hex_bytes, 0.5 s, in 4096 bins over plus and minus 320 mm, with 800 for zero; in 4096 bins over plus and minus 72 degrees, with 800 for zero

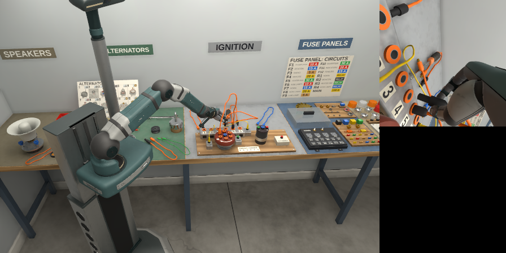R 206 913 1337, 76 65 1, 2 -4 100, 5, tips 15 32 124, 16 59 125, 7 45 62. Base. Camera 1895, -1 58 81, 100 2 0

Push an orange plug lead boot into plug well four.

804801803805803801FFF800800800800800800800800800800800800
